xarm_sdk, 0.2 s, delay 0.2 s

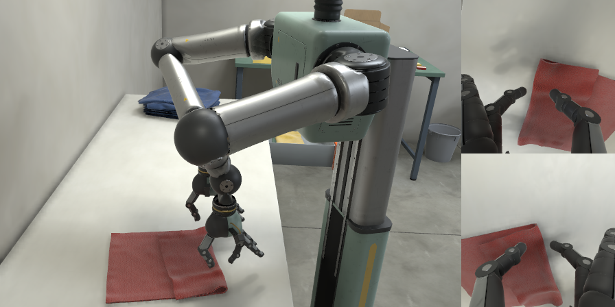R 303 -122 867, 0 -1 -100, -97 22 0, 38, tips 0 -29 145, 23 102 129, 0 27 146, -23 102 130. L 306 94 869, 1 1 -100, 98 18 1, 38, tips 0 28 145, 23 -101 130, 0 -27 147, -23 -103 129. Base. Camera 548 1070 1625, -23 -88 -41, -97 23 5
right.set_servo_cartesian([303.1, -121.5, 867.4, 180.0, -0.3, -102.9])
right.set_gripper_position(258)
right.move_thumb(0.0, -28.7, 144.6)
right.move_index(23.0, 102.4, 129.4)
right.move_middle(0.0, 27.3, 146.3)
right.move_ring(-23.0, 102.2, 129.6)
left.set_servo_cartesian([305.7, 93.8, 869.3, 179.6, -0.4, 100.3])
left.set_gripper_position(254)
left.move_thumb(0.0, 28.3, 144.5)
left.move_index(23.0, -101.3, 130.5)
left.move_middle(0.0, -27.1, 146.7)
left.move_ring(-23.0, -102.5, 129.0)
base.move(0.0, 0.0, 0.0)

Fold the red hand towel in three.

right.set_servo_cartesian([349.6, -128.9, 878.5, 179.9, -0.3, -120.2])
right.move_thumb(0.0, -28.5, 144.5)
right.move_index(23.0, 102.6, 129.4)
right.move_middle(0.0, 27.1, 146.3)
right.move_ring(-23.0, 102.6, 129.4)
left.set_servo_cartesian([352.0, 103.6, 880.8, 179.3, -0.3, 114.4])
left.set_gripper_position(256)
left.move_thumb(0.0, 28.2, 144.6)
left.move_index(23.0, -102.1, 129.3)
left.move_middle(0.0, -27.0, 146.8)
left.move_ring(-23.0, -102.8, 128.8)
